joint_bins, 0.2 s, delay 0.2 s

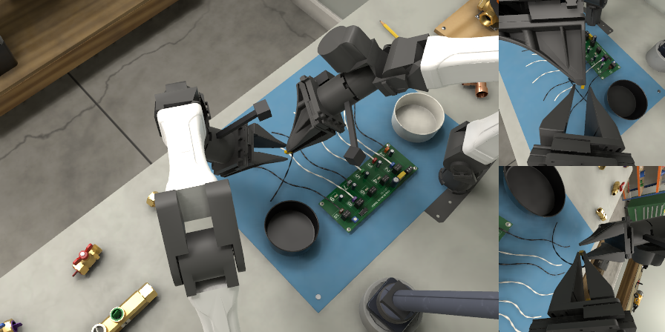R joints 24 -20 138 18 66 69, 300 -76 123, 41 63 -66, 40 53 75, 7. L joints 34 41 72 74 39 71, 313 -58 115, -49 -60 -63, -69 71 -13, 23. Camera 37 289 945, 32 -31 -90, -72 -69 -2

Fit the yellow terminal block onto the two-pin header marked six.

128 126 127 142 128 121 0 126 129 125 135 128 122 92
